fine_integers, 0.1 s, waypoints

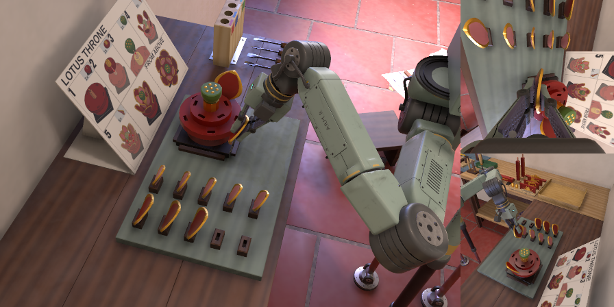R 616 102 180, 45 0 -89, 89 -1 45, 7. Base. Camera 486 835 971, 13 -63 -76, -97 -26 5
61640,10233,17994,19699,19611,4686,703,0,0,0

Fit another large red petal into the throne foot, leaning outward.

62993,2251,17115,19455,19459,4925,24,31,-6,-1
